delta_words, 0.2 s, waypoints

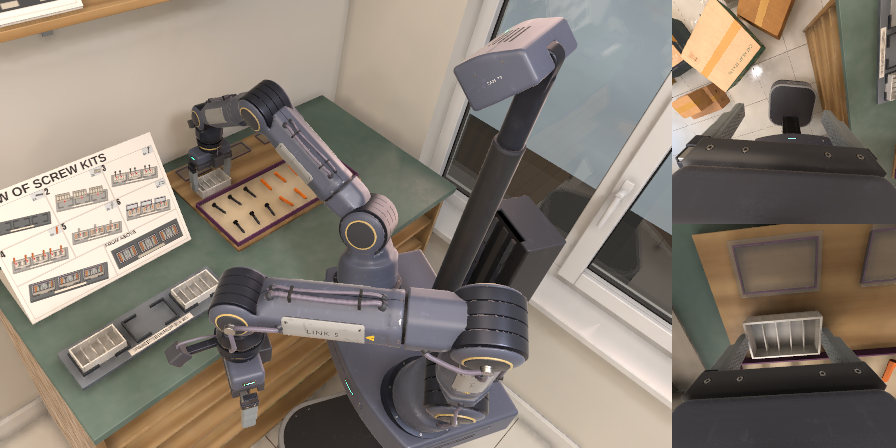R -220 1097 1212, 0 100 0, 71 0 71, 100. L -46 816 428, 0 100 0, -35 0 94, 110. Base. Camera 1135, 9 71 70, 99 -13 0

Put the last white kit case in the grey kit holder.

R up 10 tipaway 0 close 10 L right 0 tipaway 0 B500500501
